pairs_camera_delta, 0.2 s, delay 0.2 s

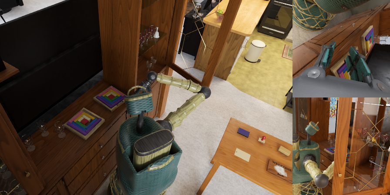R -84 6 1861, -58 80 14, -71 -42 -56, 42. Base. Camera 2307, 8 -71 -70

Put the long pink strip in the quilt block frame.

position x=+37 y=-32 z=+57 rotation rx=-2.2 ry=+17.6 rz=+4.6 | base forward=+0 left=+0 turn_left=+0.0
